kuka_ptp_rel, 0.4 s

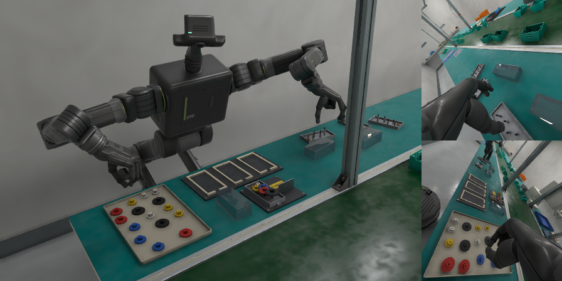R joints 111 77 -69 81 120 -94 -57, 503 -438 122, 1 0 -100, 37 93 0, 0, tips 16 38 121, 17 52 122, 6 44 73, -10 40 65, -21 39 59. L joints 140 67 -107 126 73 -110 115, 473 357 81, 0 -1 -100, -45 -90 0, 72, tips 15 -6 126, 24 -96 127, 6 -90 125, -10 -41 65, -21 -39 59. Torso joints 88. Base. Camera 1397 -702 661, -78 46 -43, 53 84 -7

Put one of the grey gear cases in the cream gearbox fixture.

R: GRIP(9.3)
R: SET_thumb({thumb_x -2.5, thumb_y -22.5, thumb_z 8.2})
R: SET_index({index_x -3.9, index_y 23.7, index_z 9.2})
R: SET_middle({middle_x 0.0, middle_y -0.1, middle_z 3.3})
R: SET_ring({ring_x -0.1, ring_y 0.0, ring_z 2.3})
R: SET_little({little_x -0.2, little_y 0.0, little_z 1.6})
L: PTP_REL {A1 -1.33, A2 8.75, A3 0.51, A4 -8.58, A5 -5.54, A6 -3.60, A7 -3.54}
L: GRIP(70.5)
L: SET_thumb({thumb_x 0.1, thumb_y -3.6, thumb_z -0.4})
L: SET_index({index_x -0.1, index_y 4.0, index_z -0.9})
L: SET_middle({middle_x 0.0, middle_y 2.8, middle_z 0.0})
L: SET_ring({ring_x 0.1, ring_y 1.2, ring_z -0.1})
L: SET_little({little_x -0.1, little_y 1.0, little_z 0.0})
